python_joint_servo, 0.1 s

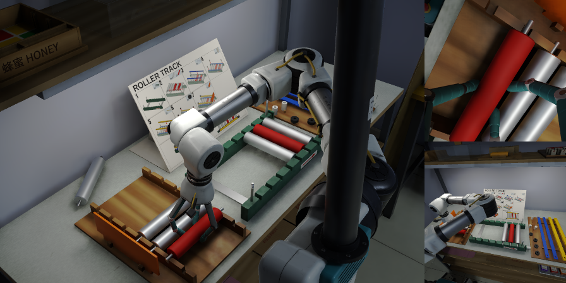R joints 107 45 -103 124 -94 80 -101, 425 -104 870, 14 0 -99, 99 0 14, 42, tips 0 -32 204, 23 12 199, -22 12 199. Torso joints 282. Base. Camera -163 513 1815, 51 -61 -61, -77 -64 -1
arm.servo_j([1.868, 0.777, -1.804, 2.163, -1.647, 1.393, -1.755])
arm.gripper.move(0.042)
arm.move_thumb(0.000, -0.032, 0.204)
arm.move_index(0.023, 0.012, 0.199)
arm.move_middle(-0.022, 0.012, 0.199)
torso.move(0.282)
base.move(0.000, 0.000, 0.000)

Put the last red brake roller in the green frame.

arm.servo_j([1.980, 0.790, -1.751, 2.153, -1.507, 1.460, -1.790])
arm.gripper.move(0.027)
arm.move_thumb(0.000, -0.011, 0.199)
arm.move_index(0.012, -0.004, 0.194)
arm.move_middle(-0.012, -0.003, 0.194)
torso.move(0.280)
